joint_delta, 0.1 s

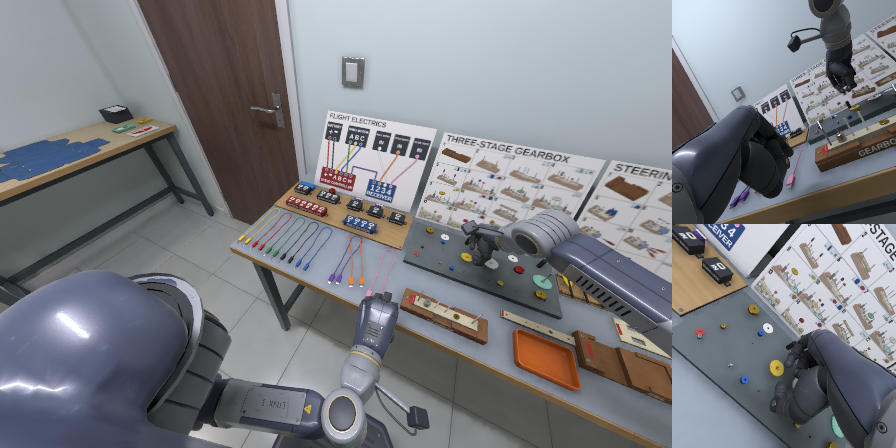R joints 37 84 -91 84 59 -59 43, 608 -142 79, 0 0 -100, 98 18 0, 11, tips 17 28 106, 17 65 108, 7 43 74, -10 40 66, -21 39 60. L joints -74 -18 3 117 -83 -73 86, 373 18 69, 76 -7 -65, -65 -9 -75, 0, tips 21 -44 80, 18 -48 125, 6 -43 74, -10 -40 66, -22 -38 60. Torso joints 509. Base. Camera 106 34 573, 64 31 -70, 43 -90 0

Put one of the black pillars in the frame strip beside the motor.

R430497509373490513504500t500500500i500499500m500500500l500500500 L500500500500500500501500t501499501i499499501m500500501r500500500l500500501 B500500500
